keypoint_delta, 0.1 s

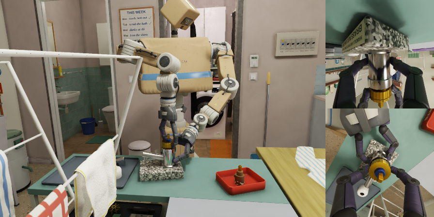R 14 317 846, 0 100 1, 49 1 -87, 44, tips 0 -30 145, 0 30 146. L 16 387 847, -61 42 -67, 74 0 -67, 44, tips 0 29 145, 0 -31 146. Base. Camera 448, -1 21 98, 100 3 0

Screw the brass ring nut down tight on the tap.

R500499499531501495469501506t500509497i500487496 L502503500491502511513502491t500468486i500546478 B500500500
